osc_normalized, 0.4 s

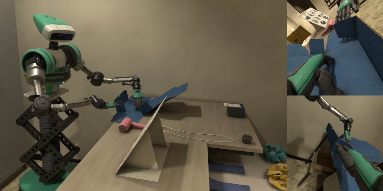R 431 7 816, 13 33 -93, 34 87 36, 29, tips 56 104 74, 27 143 97, 5 152 104, -18 145 97, -40 124 84. L 559 248 814, 3 -2 -100, -32 95 -3, 96, tips 16 13 122, 21 -106 124, 4 -107 125, -13 -107 122, -28 -104 102. Base. Camera 985 -1706 1462, -18 95 -27, 98 19 3

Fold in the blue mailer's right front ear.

[0.109, 0.243, 0.058, -0.137, 0.030, 0.358, 0.38, 0.000, 0.000, 0.000, 0.000, 0.000, 0.000, 0.000, 0.000, 0.000, 0.000, -0.007, 0.001, -0.007, -0.002, 0.000, 0.000, 0.000, 0.000, 0.000, 0.000, 0.000, -0.85, -0.009, 0.004, -0.002, 0.000, 0.000, 0.000, -0.005, 0.003, 0.006, 0.000, 0.000, 0.000, 0.000, 0.000, 0.000, 0.000, 0.000, 0.000]
